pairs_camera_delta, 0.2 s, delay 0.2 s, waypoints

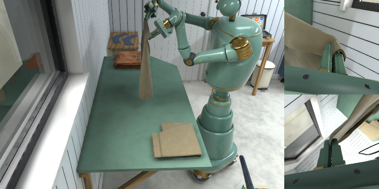R 30 -543 1690, -39 82 -42, 54 57 62, 4. L 44 -354 1455, -81 50 31, -59 -70 -40, 3. Base. Camera 1039, 0 -83 -55

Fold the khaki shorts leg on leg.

R: position x=+0 y=-2 z=+2 rotation rx=+0.4 ry=+0.1 rz=+0.4 grip=+2 | L: position x=+0 y=-2 z=-1 rotation rx=-12.6 ry=+7.2 rz=+4.5 grip=-3 | base forward=+0 left=+0 turn_left=+0.0
